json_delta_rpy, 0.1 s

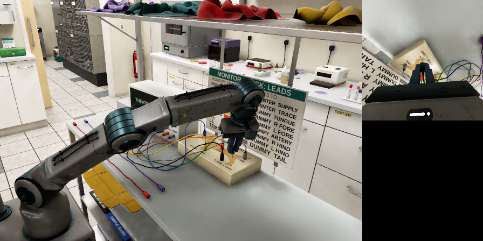R 603 -314 994, 13 27 -95, -89 45 0, 12. Base. Camera -20 -827 1437, 56 72 -40, 79 -61 1

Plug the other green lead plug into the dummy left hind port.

{"arm": {"position": {"x": 1.7, "y": 0.7, "z": -2.2}, "rotation": {"roll": 1.6, "pitch": -0.9, "yaw": -1.1}, "grip": 0.00}}
